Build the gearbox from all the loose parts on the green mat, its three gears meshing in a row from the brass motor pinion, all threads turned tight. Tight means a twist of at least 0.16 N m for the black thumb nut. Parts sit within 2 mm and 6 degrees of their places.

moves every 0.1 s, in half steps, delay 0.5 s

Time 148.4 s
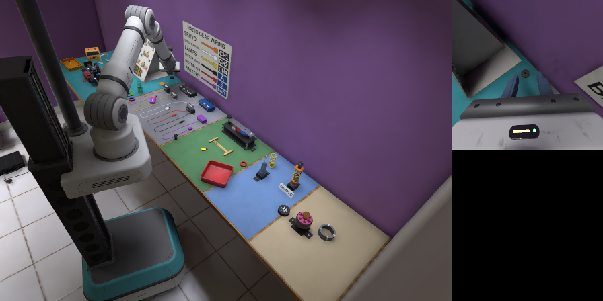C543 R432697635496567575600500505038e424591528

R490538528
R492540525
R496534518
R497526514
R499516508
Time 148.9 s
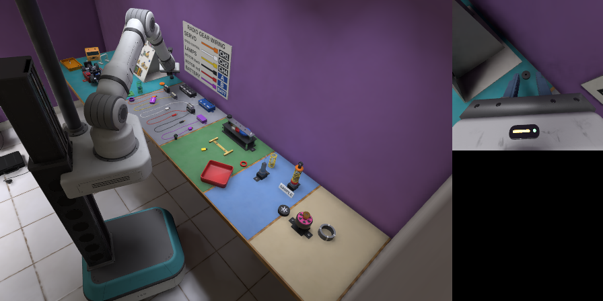C543 R431701638496567574600500505032e423597531

R499510504498500499500
hold
hold
hold
R500498500500500500484
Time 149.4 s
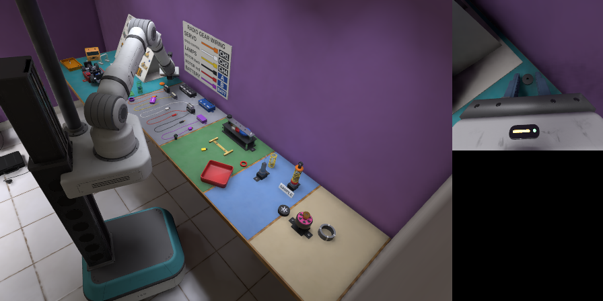C543 R430710644496567574600500505032e422606535

hold
hold
hold
hold
hold
hold
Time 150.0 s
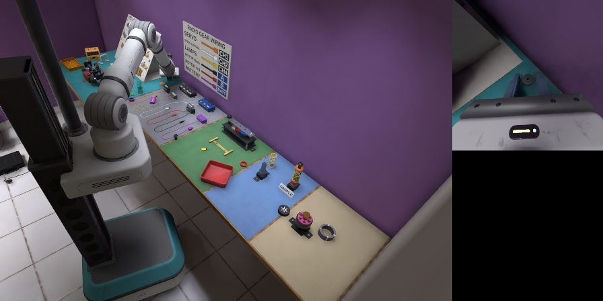C543 R429710644496567574600500505031e422606535

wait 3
R503502499
hold
hold
R500502500500500500500
hold
hold
R500482500
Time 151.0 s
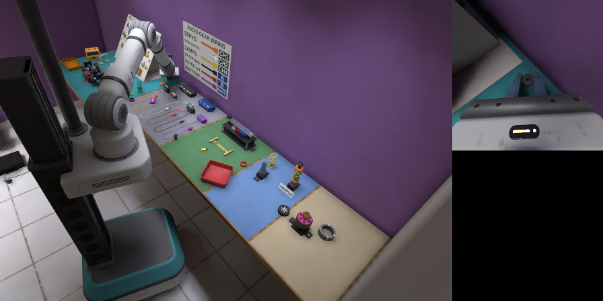C543 R430710644496567574600500505022e423606535

R500460500
R500432500500498500500
R499418497500496500500
R498398499500496500500
R502388494500496500500
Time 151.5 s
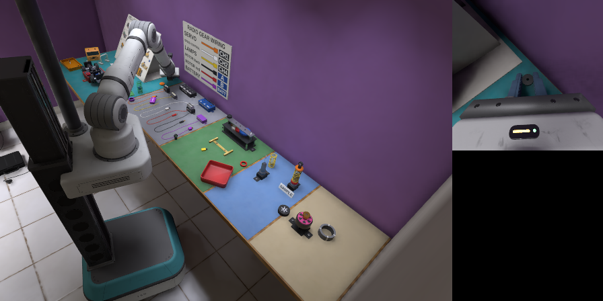C543 R430710644496567574600500505022e423605535

R514388477500496500500
R528400455
R544424432
R556446415
R563472405500504500500
